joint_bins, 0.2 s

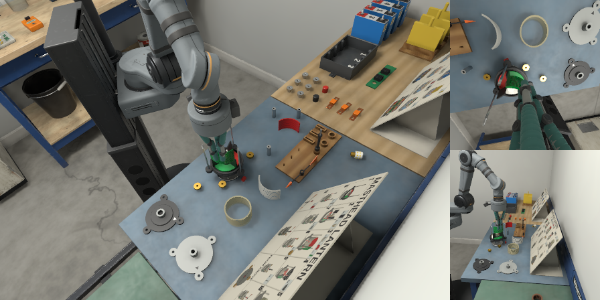R joints 54 20 8 127 -14 52 -62, 226 -378 996, 0 0 -100, -44 -90 0, 7. Torso joints 775. Base. Camera 193 -894 1667, 6 62 -78, 96 -25 -12

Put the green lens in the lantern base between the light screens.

128 128 128 128 128 128 128 1 128 128 128 128
